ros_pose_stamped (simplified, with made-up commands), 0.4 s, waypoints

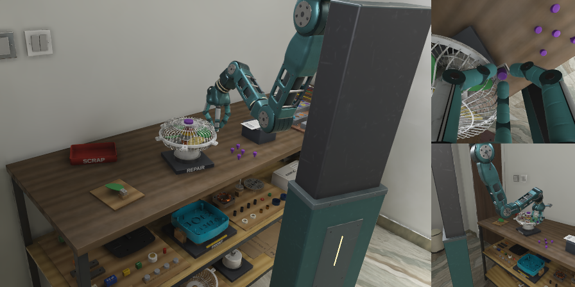R 498 67 964, 0 0 -100, -79 -61 0, 22, tips 0 -19 153, 17 10 153, -17 10 153. Base. Camera -706 627 1530, 81 -38 -44, -39 -92 7
pose: {position: {x: 0.4975, y: 0.0672, z: 0.9638}, orientation: {x: -0.899, y: 0.439, z: -0.002, w: 0.001}}
gripper: {position: 0.0220}
thumb: {thumb_x: 0.0000, thumb_y: -0.0192, thumb_z: 0.1527}
index: {index_x: 0.0169, index_y: 0.0097, index_z: 0.1525}
middle: {middle_x: -0.0166, middle_y: 0.0096, middle_z: 0.1527}
base: {forward: 0.0000, left: 0.0000, turn_left: 0.000}

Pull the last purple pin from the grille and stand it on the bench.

pose: {position: {x: 0.4976, y: 0.0682, z: 0.9626}, orientation: {x: -0.898, y: 0.439, z: -0.002, w: 0.001}}
gripper: {position: 0.0152}
thumb: {thumb_x: 0.0000, thumb_y: -0.0132, thumb_z: 0.1527}
index: {index_x: 0.0129, index_y: 0.0067, index_z: 0.1525}
middle: {middle_x: -0.0116, middle_y: 0.0066, middle_z: 0.1527}
